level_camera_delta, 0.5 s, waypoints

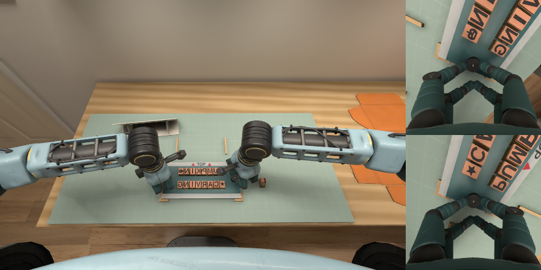R 120 588 222, 0 100 0, -42 0 91, 18, tips 18 -16 130, 19 18 130, -19 5 127, -19 -5 127. L -131 588 204, -1 100 0, 44 0 -90, 18, tips 20 17 130, 19 -17 130, -19 -4 127, -19 6 127. Base. Head 0 57. Camera 1431, 0 84 54, 100 0 0

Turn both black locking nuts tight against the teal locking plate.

R500500499500513500484t501523488i500464479m500478486r500523485 L499501503500512500484t499477488i500533480m500524483r500476484 B500500500
